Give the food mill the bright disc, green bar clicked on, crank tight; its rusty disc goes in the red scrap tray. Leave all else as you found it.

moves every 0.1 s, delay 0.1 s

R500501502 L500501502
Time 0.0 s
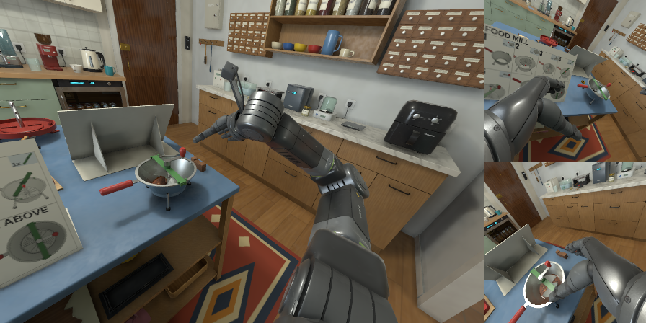C529 R484549369426561530539502592096t515488623i521606624m504606625r487607622l472604602e575562344 L416557264556547569579497438096t515512623i521394624m504394625r487393622l472396602e406605182 E442525

hold
Ri501500500r500489501l500498501
Ri502500500m501500500r500458494l502476507
Rm502500500r502437467l506446496
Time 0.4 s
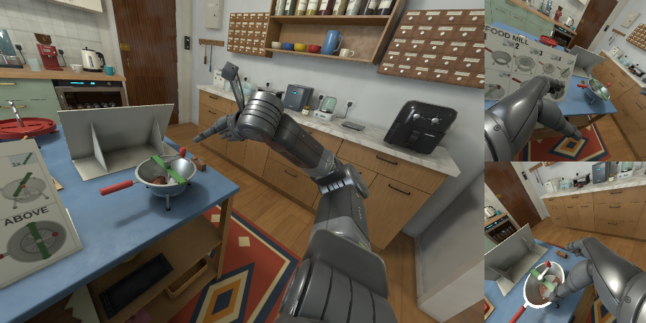C529 R484549369426561530539502592096t515488623i522605624m504606625r487598623l472602604e575562344 L416557264556547569579497438096t515512623i521394624m504394625r487393622l472396602e406605182 E442525

Rm502500500r503452448l507440467
Ri501500500l505464455
Rl501491467
Rl500501486
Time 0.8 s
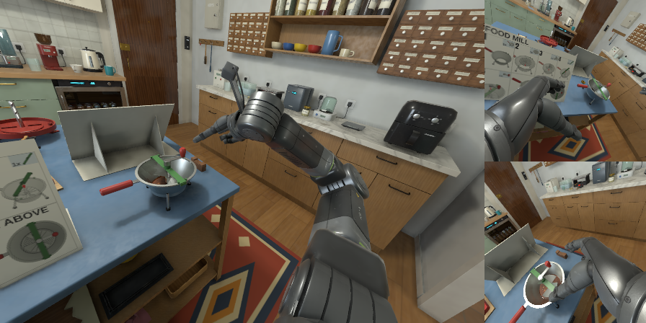C529 R484549369426561530539502592096t515488623i523605624m506606625r490540572l479537569e575562344 L416557264556547569579497438096t515512623i521394624m504394625r487393622l472396602e406605182 E442525

Rr500500498l500501496
R499499501r500500496l500501497 L500498501
R500494501r500500498e501490499 L500493501e500490490
R501488501r500500498e503483498 L500487501e501482485
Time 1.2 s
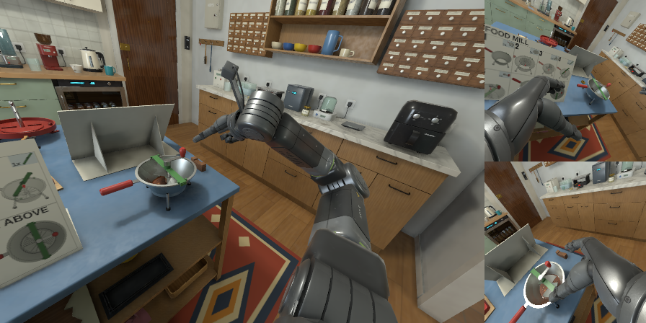C529 R484548369426561530539502592096t515488623i524605624m506606625r490540568l478539560e575562344 L416556264556547569579497438096t515512623i521394624m504394625r487393622l472396602e406605182 E442525

R502482501500500501500e506475496 L501481501500500501500e504476484
R501479501e507467496 L501478501e505474485
R500474502500500500500e508460495 L500474501e504470487
R499473502e508458494 L499474502e503470488
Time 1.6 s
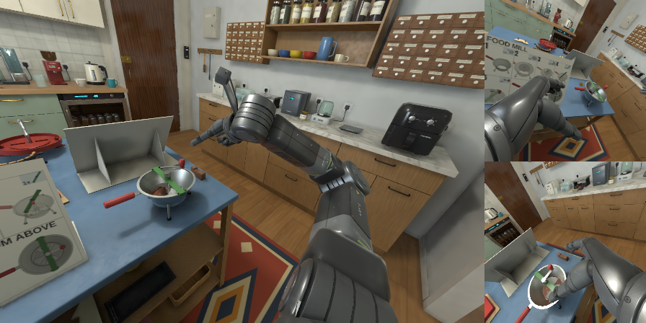C528 R479549371426560530539502592096t515488623i524605624m506606625r490540567l478539560e571563346 L411557267555547569579498439096t515512623i521394624m504394625r487393622l472396602e401605181 E442525

R499478502e508461494 L499477502e504473489
R499481501e508464494 L499479502e505476489
R499480502e507465494 L499480502e505477489
R499481502e506466495 L499481502e506478490
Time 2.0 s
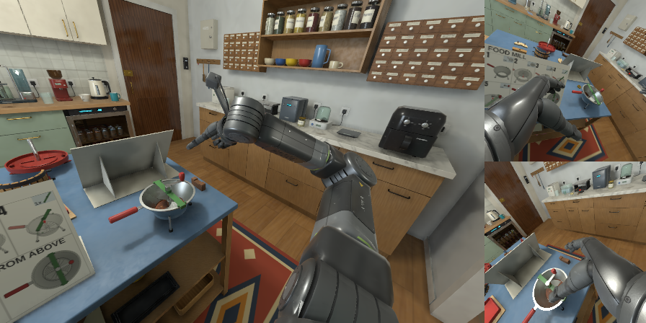C527 R474549375426560530539502592096t515488623i524605624m506606625r490540567l478539560e570557347 L406557270555547569579497439096t515512623i521394624m504394625r487393622l472396602e398603182 E442525

R499480502e506465495 L499480502e506477490
R499480502e506465494 L499479502e505477490
R499480502e506465494 L499479502e504477490
R499480502e505466495 L499480502e504477490
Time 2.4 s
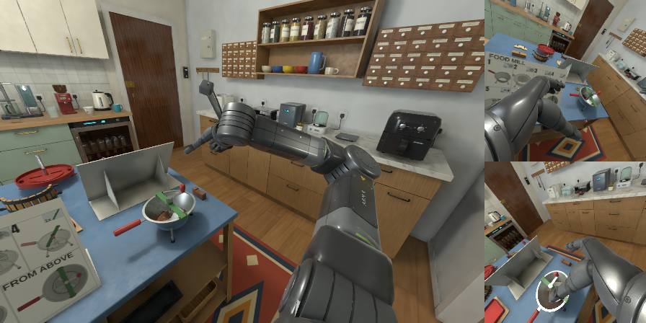C526 R470550377426560530539502592096t515488623i524605624m506606625r490540567l478539560e568552348 L402558272555547569579497439096t515512623i521394624m504394625r487393622l472396602e396603182 E442525

R499481502e504467495 L499480502e504477490
R498481502e504469496 L499481502e504478490
R498481503e503469496 L499481503e503478491
R499481503e503471496 L498480503e503478491
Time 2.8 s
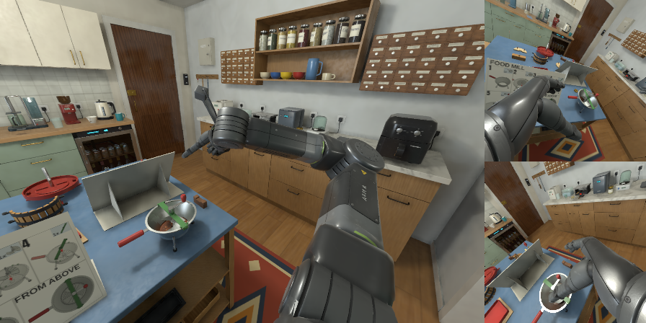C525 R467551379426560530539502592096t515488623i524605624m506606625r490540567l478539560e566548348 L399559274555547569579497439096t515512623i521394624m504394625r487393622l472396602e394602182 E442525

R499481502e503472497 L498480502500500499500e503477491
R499480502e502472497 L499480502e503478490
R498482502500500499500e502474498 L499483502e503479489
R498487502e501479499 L499487502e504482488
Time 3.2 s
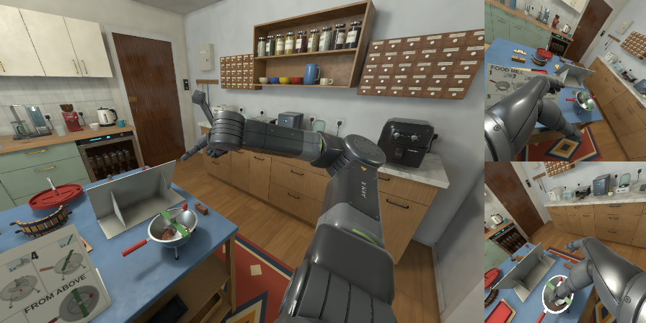C524 R464552381426560530539502592096t515488623i524605624m506606625r490540567l478539560e565545348 L396560276555547569579497439096t515512623i521394624m504394625r487393622l472396602e393602182 E442525

R499493502e501488500 L499492502e503488489
R499498502499500500500 Le501495491
hold
L500500502
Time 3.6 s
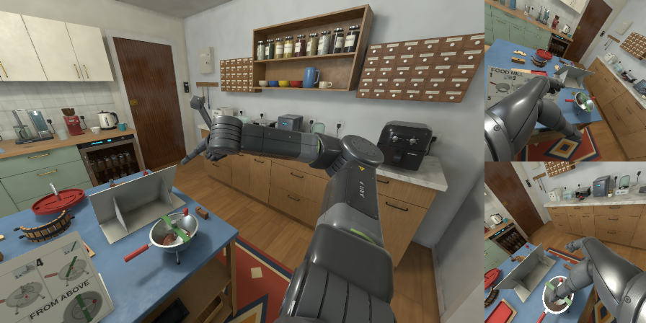C524 R464555381426561530539502592096t515488623i524605624m506606625r490540567l478539560e565544348 L396563276555547569579497439096t515512623i521394624m504394625r487393622l472396602e393601181 E442525

hold
hold
L495505494492497501500t500497501i500503501m500504500r500504500l500503502
L490511484484494503500t500491501i500509501m500509500r500510500l500507504
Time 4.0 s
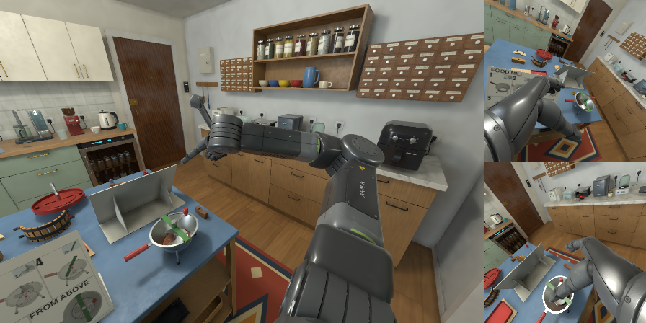C524 R464554381426561530539502592096t515488623i524605624m506606625r490540567l478539560e565544348 L396562276555548568579496439096t515512623i521394624m504394625r487393622l472396602e393601181 E442525

L485516476478492504500t500488501i500511501m500512500r500512500l500509504
L483520472474491505500t500488500i500512500m500512500r500512500l501510504
L482522470471489506500t500489500i500511500m500512500r500512500l501508503
L482521470471489506500t500488500i500511500m500512500r500512500l500509502e492468480
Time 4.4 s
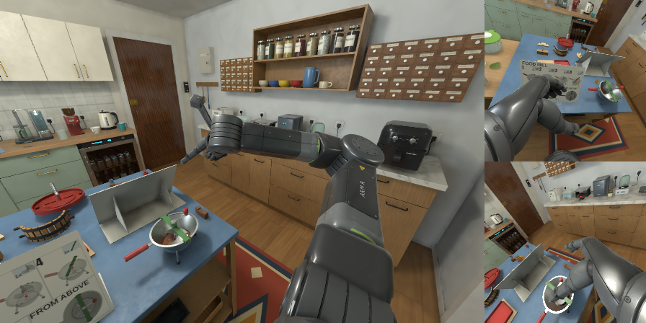C524 R464554381426561530539502592096t515488623i524605624m506606625r490540567l478539560e565544348 L389571264543572555587483453074t515498624i521409626m504409625r488409622l472407608e389592175 E442525

L482521469472488506500t500497500i500499500m500501500r500505500l500505501e494461473
L481522466473487507500t500488500i500504500m500502500r500504500l500505500e497458468
L480522463474486509500t500499500i500502500m500503500l500502500e501459466
L479523460476485510500t500497500i500504500m500505500r500503500l500503500e504466470
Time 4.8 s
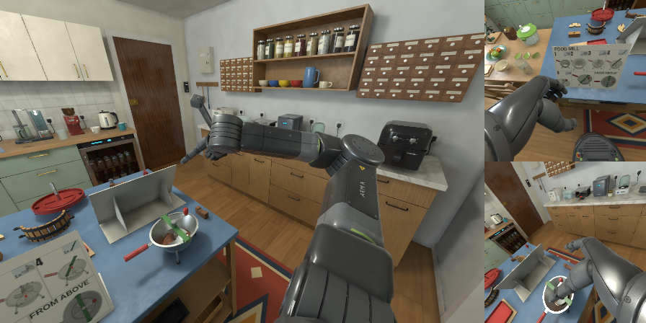C524 R464554381426561530539502592096t515488623i524605624m506606625r490540567l478539560e565544348 L381581248527592528595478478056t515486625i521416626m504415625r488417622l473416609e386576167 E442525

L478522457478483512500m500501500r500502500l500502500e508467466
L477523454480481515500t501484498i500508499m500503499e510471466
L477519452484480517500t500499500i500502500m500502500e513475465
L479520450487480518500t500496500i500503500m500504500e515492467
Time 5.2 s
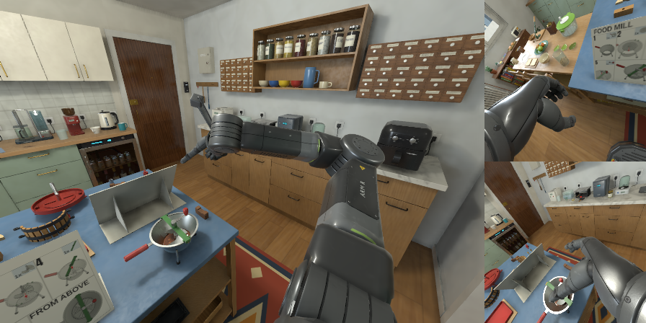C524 R464554381426561530539502592096t515488623i524605624m506606625r490540567l478539560e565543348 L371590228505600503600495508043t516479624i521422625m504420625r488420622l473418609e388561156 E442525

L480514453492481519500t499507500i500499500m500501500
L483515457494484518500
L486511466496487516500m500499500
L490507476498490512500t500502500
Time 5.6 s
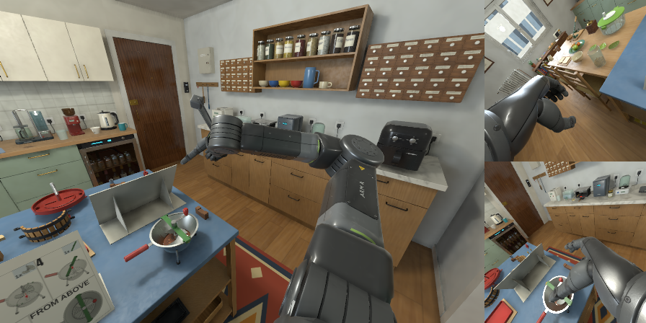C524 R464554381426561530539502592096t515488623i524605624m506606625r490540567l478539560e565544348 L362597208480597490592523533048t515485624i521421625m504421625r488420622l473418609e393562146 E442525

L494504488499494507500
hold
hold
hold
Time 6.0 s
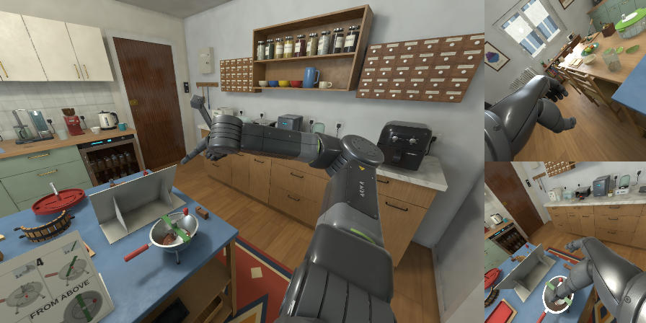C524 R464554382426561530539502592096t515488623i524605624m506606625r490540567l478539560e565545348 L359598203472595488587531539050t515486624i521421625m504421625r488420622l473418609e395564142 E442525

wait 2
L499501502
L499501503
L499501503
hold
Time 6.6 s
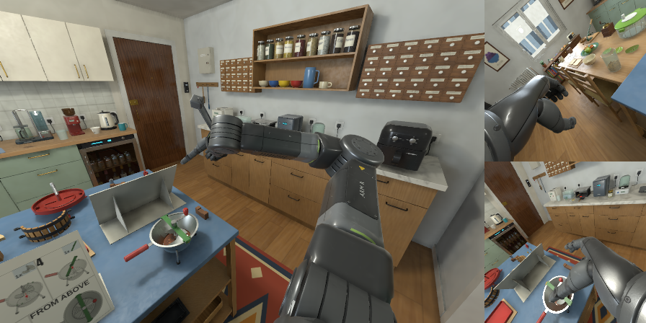C524 R464554381426561530539502592096t515488623i524605624m506606625r490540567l478539560e565544348 L359598203472595488587531539050t515486624i521421625m504421625r488420622l473418609e395564143 E442525

hold
R499501503
R500504504499500500500
R500508506498499500500
R501514508497499499500
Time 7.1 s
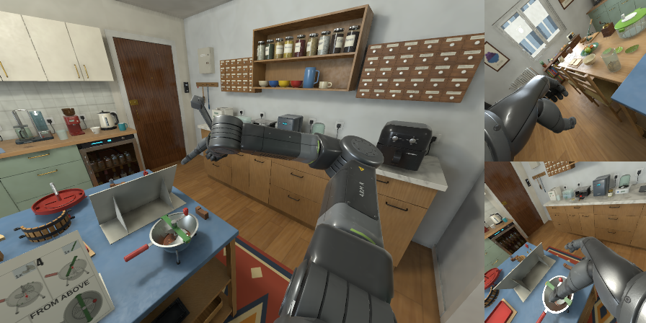C524 R464555382426561529539503592096t515488623i524605624m506606625r490540567l478539560e565545349 L359598203472595488587531539050t515486624i521421625m504421625r488420622l473418609e395564143 E442525

R500519511495498498500e502516502
R499525512493497498500e502520502
R496531511492496498500e499527504
R492537509492494498500
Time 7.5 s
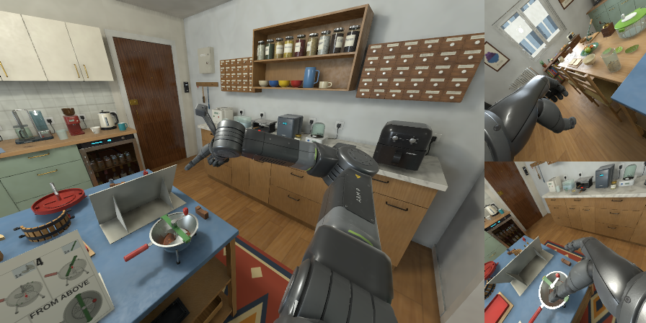C524 R464564385427565521535509593096t515488623i524605624m506606625r490540567l478539560e565552350 L359598203472595488587531539050t515486624i521421625m504421625r488420622l473418609e395564143 E442525

R487542507491492497500e492540506
R480547502490489496500e487544506
R471549495490486497500e480544506
R463552487491483497500e475540505
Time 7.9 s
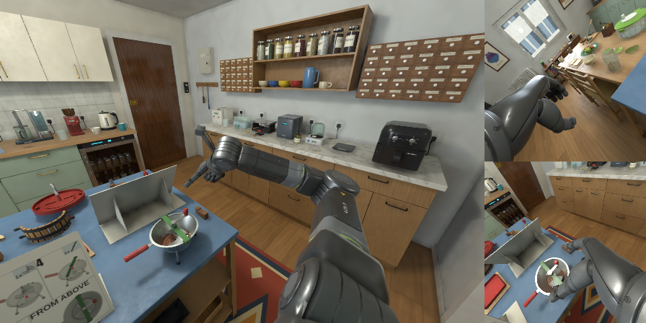C524 R458582385428570502523520595096t515488623i524605624m506606625r490540567l478539560e561569352 L359598203472595488587531539050t515486624i521421625m504421625r488420622l473418609e395564143 E442525

R455551478492480497500e469539504
R446549468493476497500e461537503
R440545458495474497500e455533501
R435540447497471498500e449529499
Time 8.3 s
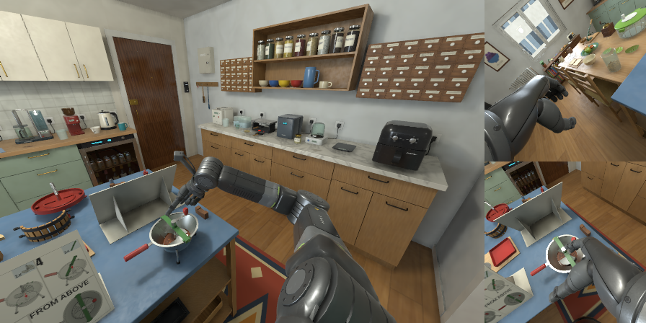C524 R438603373436571472494531595096t515488623i524605624m506606625r490540567l478539560e547587354 L359598203472595487587531539050t515486624i521421625m504421625r488420622l473418609e395564143 E442525

R433533436500469499500e443524497
R433526427503467499500e438518495
R435519419507465500500e434511492
R440513415510464500500e432504488
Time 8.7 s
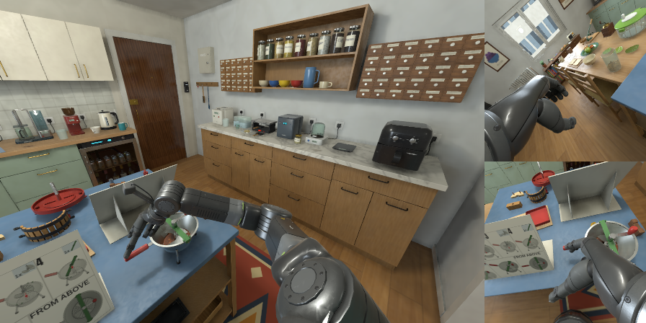C524 R412616343457574448452531582096t515488623i524605624m506606625r490540567l478539560e523598353 L360598203472595487587531539050t515486624i521421625m504421625r488420622l473418609e395564143 E442525

R446509412512464501500e432497484
R454505412514464502500e434491481
R464503416516466503500e439486478
R472503422517468503500e443482476
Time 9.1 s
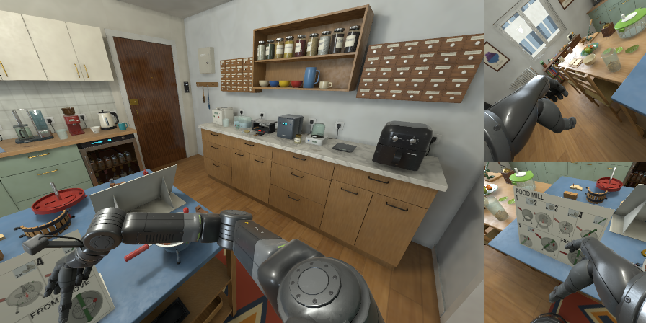C524 R391619306485583447416517551096t515488623i524605624m506606625r490540567l478539560e495597347 L360598203472595487587531539050t515486624i521421625m504421625r488420622l473418609e396564143 E442525

R478503429518469503500e447479474
R484504436519471503500e451477472
R488503444519474504500e458476472
R491503453518477504500e465478473
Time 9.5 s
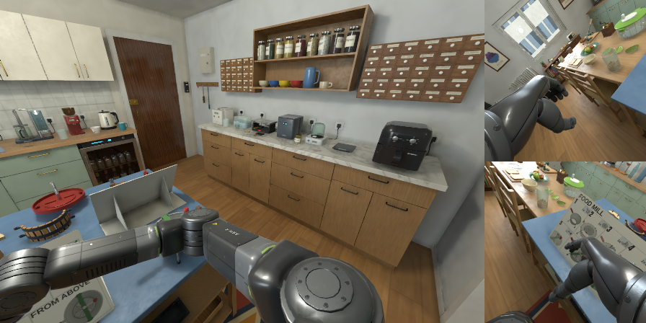C524 R383621277500595469401505512096t515488623i524605624m506606625r490540567l478539560e474589337 L360598203472595487587531539050t515486624i521421625m504421625r488420622l473418609e396564143 E442525

R494504461516480504500e469478474
R495504470514483503500e474480476
R496503477512487503500e479483478
R498503484509490502500e484486482
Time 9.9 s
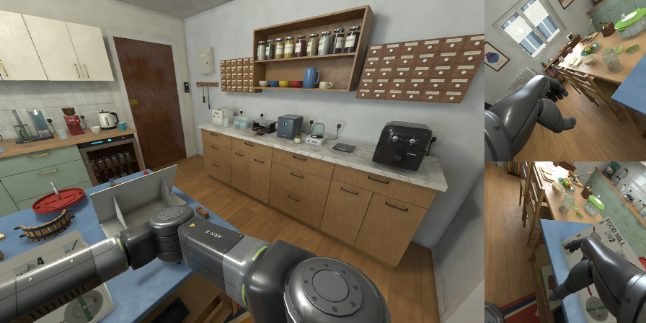C524 R381622262501600492401500485096t515488623i524605624m506606625r490540567l478539560e462580328 L360598203472595487587531539050t515486624i521421625m504421625r488420622l473418609e396564143 E442525

R499502490506493501500
R499502496504496501500
hold
hold
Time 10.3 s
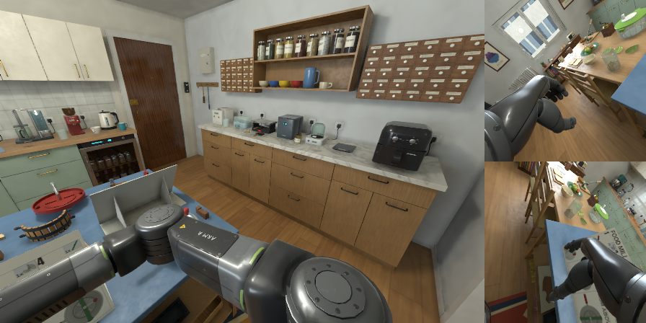C524 R380623258500600501403500476096t515488623i524605624m506606625r490540567l478539560e458576324 L360598203472595488587531539050t515486624i521421625m504421625r488420622l473418609e396564144 E442525

hold
hold
hold
R499501503
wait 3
